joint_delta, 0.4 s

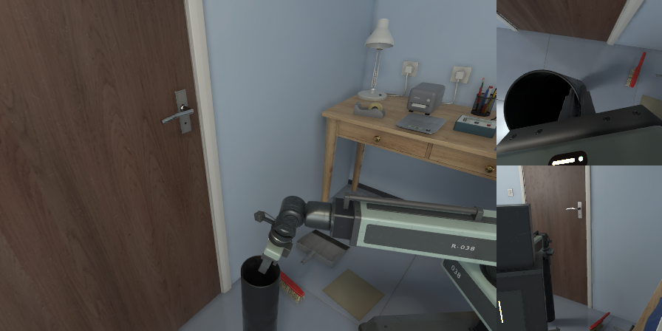R joints 16 28 -3 -71 6, 654 -188 599, 30 -13 -94, -38 -92 1, 8. Torso joints 341. Camera 690 477 1350, 0 -87 -50, -100 3 -4

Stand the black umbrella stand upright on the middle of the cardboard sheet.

R503502507497497492 T548
